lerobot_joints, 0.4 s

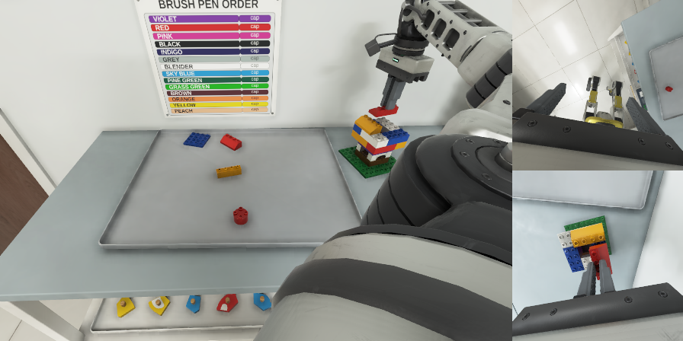R joints 95 102 -80 54 -100 102 -104, 177 -743 162, 0 0 -100, 82 -57 0, 9. L joints 152 31 -121 93 -40 97 -130, 375 153 387, 0 0 -100, 0 -100 0, 110. Torso joints 342. Base. Head -53 41. Camera 91 -68 444, 46 -61 -65, -80 -60 0
{"right_j1.pos": 94.7, "right_j2.pos": 102.1, "right_j3.pos": -79.6, "right_j4.pos": 54.4, "right_j5.pos": -99.8, "right_j6.pos": 101.6, "right_j7.pos": -104.0, "right_grip.pos": 8, "left_j1.pos": 152.2, "left_j2.pos": 31.2, "left_j3.pos": -120.5, "left_j4.pos": 92.5, "left_j5.pos": -39.8, "left_j6.pos": 97.1, "left_j7.pos": -130.0, "left_grip.pos": 100, "t1.pos": 342.0, "forward.pos": 0.0, "left.pos": 0.0, "turn_left.pos": 0.0, "pan.pos": -53.2, "tilt.pos": 40.6}

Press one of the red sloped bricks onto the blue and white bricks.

{"right_j1.pos": 93.8, "right_j2.pos": 102.8, "right_j3.pos": -83.9, "right_j4.pos": 55.5, "right_j5.pos": -96.5, "right_j6.pos": 97.6, "right_j7.pos": -103.4, "right_grip.pos": 8, "left_j1.pos": 152.2, "left_j2.pos": 31.2, "left_j3.pos": -120.5, "left_j4.pos": 92.5, "left_j5.pos": -39.8, "left_j6.pos": 97.1, "left_j7.pos": -130.0, "left_grip.pos": 100, "t1.pos": 342.0, "forward.pos": 0.1, "left.pos": 0.0, "turn_left.pos": 0.0, "pan.pos": -53.1, "tilt.pos": 40.6}
